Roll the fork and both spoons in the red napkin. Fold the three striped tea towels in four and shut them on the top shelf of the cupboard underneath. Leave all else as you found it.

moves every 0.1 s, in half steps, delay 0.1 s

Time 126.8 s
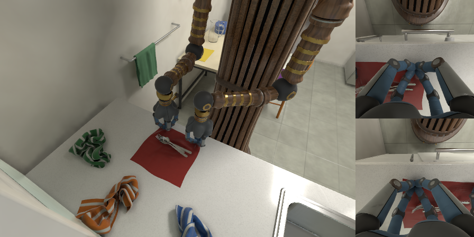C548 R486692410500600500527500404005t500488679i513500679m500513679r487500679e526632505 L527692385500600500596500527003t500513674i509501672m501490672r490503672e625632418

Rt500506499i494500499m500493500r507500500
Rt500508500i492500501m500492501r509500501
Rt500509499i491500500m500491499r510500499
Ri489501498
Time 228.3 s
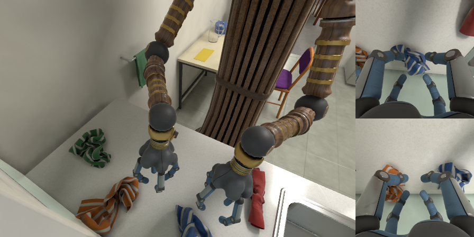C548 R483662321487597478528482406052t500463678i535500677m500534677r465500677e479601441 L536660299471592473590535524079t500549679i549500679m500451679r451500679e634625382

R536512479t500501500i501500500m500501500r499500500 L557482502510500514500
R536512479t500507497i490500496m500489496r510500496 L554482504510500514500
R535512481t500493503i510500505m500511505r490500505 L551480507510500514500
R535514481t500496502 L546480513510500514500
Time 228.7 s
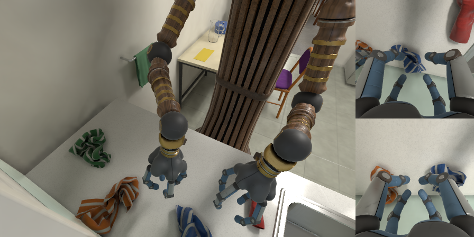C548 R491666316487597478528482406040t500468677i529500675m500528676r471500675e482599435 L548656299460589479586544527079t500549679i550500679m500450679r451500679e637628392

R535516481 L540480519509500516500
R532518482 L531480525511500517500
R526520482 L522482532511500517500
R522524483 L517482534511500517500
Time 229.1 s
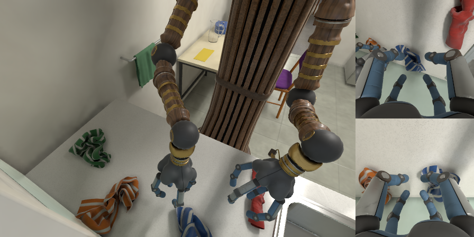C548 R498669312487597478528482406051t500465679i535500679m500535679r465500679e487598430 L556653302451585484580552530079t500549679i550500679m500450679r451500679e635630401

R519526484 L514482537510500514500
R516524487 L513484533510500514500
R512522490 L510486530508500512500
R509520493 L508488524505500508500
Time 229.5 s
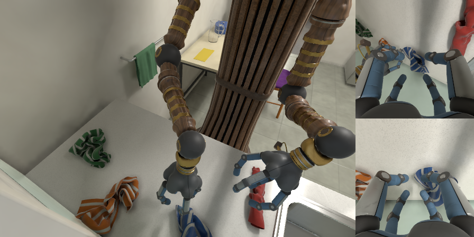C548 R503676307487597478528482406051t500464679i535500679m500535679r465500679e492596425 L559648310439579491572560534079t500549679i550500679m500450679r451500679e630632410

R507514494 L506490519504500506500
R503506499 L504494512
hold
hold
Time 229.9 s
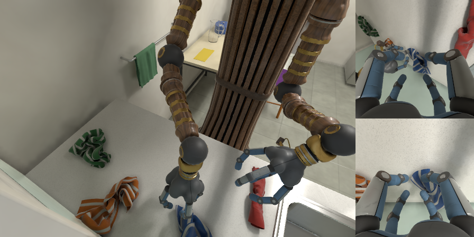C548 R504679305487597478528482406051t500464679i535500679m500535679r465500679e494595423 L560646313435576493569562537079t500549679i550500679m500450679r451500679e627632413

L499498504
hold
hold
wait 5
R497506501
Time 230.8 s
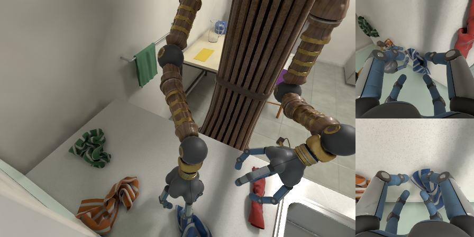C548 R504679305487597478528482406051t500464679i535500679m500535679r465500679e494596423 L560647314435576493569562537079t500549679i550500679m500450679r451500679e627632413

R496516499
R496526499
R495532496
R495530496
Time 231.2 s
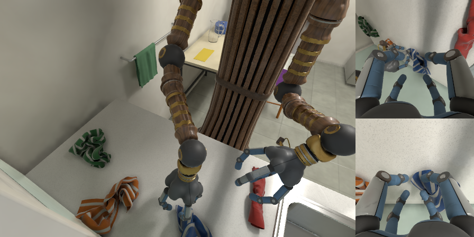C548 R504683304487597478528482406051t500464679i535500679m500535679r465500679e496595422 L560647314435576493569562537079t500549679i550500679m500450679r451500679e627632413

R495524496
R499518497
R497512501
hold
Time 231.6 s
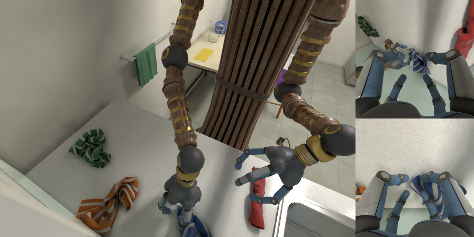C548 R503689303487597478528482406051t500464679i535500679m500535679r465500679e499594419 L560647314435576493569562537079t500549679i550500679m500450679r451500679e627632413

hold
hold
Rt500503500i497500500m500497500r503500500
Rt500505500i495500500m500495500r505500500
Ri495500500m500494500
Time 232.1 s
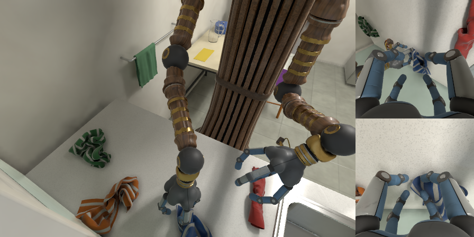C548 R503690303487597478528482406051t500465679i535500679m500535679r465500679e499594419 L560647314435576493569562537079t500549679i550500679m500450679r451500679e627632413

Rt500505500i495500500m500494500r505500500
Rt500505500i495500500m500494500r505500500
Rt500505500i494500500m500494500r505500500
Rt500505500i494500500m500494500r505500500
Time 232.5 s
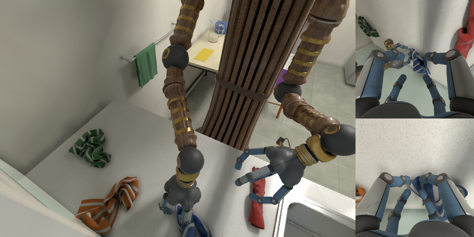C548 R503690303487597478528482406038t500471679i529500679m500528679r471500679e499594419 L560647314435576493569562537079t500549679i550500679m500450679r451500679e627632413

Rt500505500i494500500m500494500r505500500
Rt500505500i494500500m500494500r505500500
Rt500505500i494500499m500494499r506500499
Rt500505500i494500499m500493499r506500499
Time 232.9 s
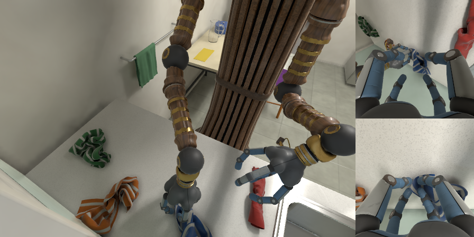C548 R503690303487597478528482406025t500478679i522500679m500522680r476500679e499594419 L560647314435576493569562537079t500549679i550500679m500450679r451500679e627632413

Rt500505500i494500500m500494500r505500500
Rt500505500i495500500m500495500r504500500
Rt500505500i495500500m500495500r504500500
Rt500505500i494500500m500494500r505500500
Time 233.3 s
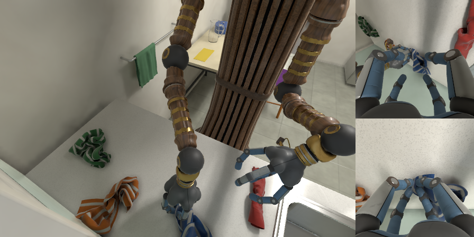C548 R503690303487597478528482406012t500484679i516500679m500515679r482500679e499594419 L560647314435576493569562537079t500549679i550500679m500450679r451500679e627632413

Rt500505500i495500500m500494500r505500500
Rt500506499i494500499m500493499r505500500
Rt500507499i492499499m499491500r507501499
Rt500508499i491499500m499490499r508501499
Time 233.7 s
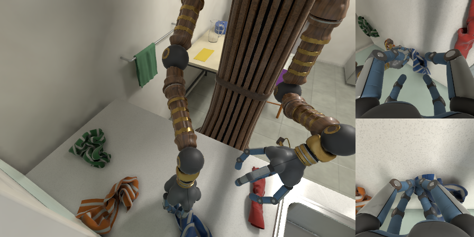C548 R503690303487597478528482406005t500487680i513501681m501512681r485499680e499594419 L560647314435576493569562537079t500549679i550500679m500450679r451500679e627632413

Rt500503498i489499499r509501498
Ri488499497m499492497r511502499
Ri491499496r512502498
Rt500511496i487499493m499487494r511502493
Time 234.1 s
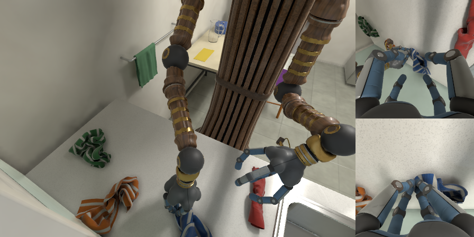C548 R503690303487597478528482406005t500487681i512501685m501511684r487498683e499594419 L560647314435576493569562537079t500549679i550500679m500450679r451500679e627632413

Rt500514495i482499490m499482491r515502489
Rt500513495m499481491r515502489
hold
Rt500511494i481498491
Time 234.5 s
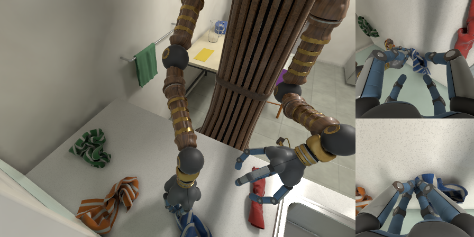C548 R503690303487597478528482406002t500490681i512502684m501512684r488498682e499594419 L560647314435576493569562537079t500549679i550500679m500450679r451500679e627632413

hold
hold
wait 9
R498486506t500516491i473498486m499473486r523502486
R496474509t500523486i463498477m499463477r532502478
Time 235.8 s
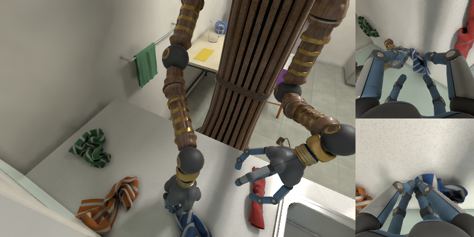C548 R503690303487597478528482406001t500490681i512502684m501511684r488498682e499594419 L560647314435576493569562537079t500549679i550500679m500450679r451500679e627632413

R494460515t500525484i460498474m500459474r536502475e474498512
R491450518i459498473
R492448516
R494458515r535503475
